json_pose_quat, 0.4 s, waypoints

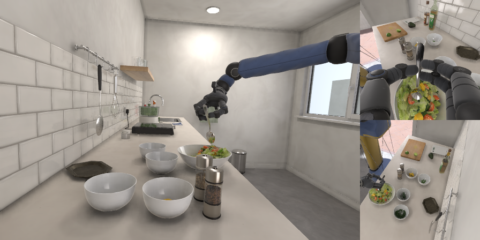R 554 -804 230, 43 72 -54, 84 -54 -7, 2, tips 0 -15 159, 15 11 160, -15 9 160. Camera 729 -28 291, -8 -99 -10, -100 8 5
{"arm": {"position": [0.554, -0.804, 0.230], "rotation": [0.253, -0.779, -0.405, -0.406], "gripper": 0.002, "thumb": [0.000, -0.015, 0.159], "index": [0.015, 0.011, 0.160], "middle": [-0.015, 0.009, 0.160]}}

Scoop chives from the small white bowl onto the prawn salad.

{"arm": {"gripper": 0.000, "thumb": [0.000, -0.012, 0.157], "index": [0.015, 0.010, 0.160], "middle": [-0.015, 0.007, 0.158]}}
